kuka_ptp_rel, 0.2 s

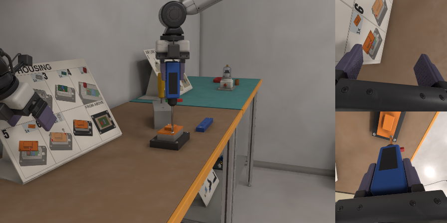R joints 56 57 -114 125 39 -63 -88, 264 -257 226, 0 0 -100, -12 -99 0, 42. L joints -56 -4 -7 118 -155 33 -54, 105 116 157, 51 -35 -79, -57 -82 0, 94. Torso joints 747. Base. Camera -659 -42 347, 95 -21 -24, -21 -98 -1

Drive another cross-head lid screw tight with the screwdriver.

R: GRIP(30.5)
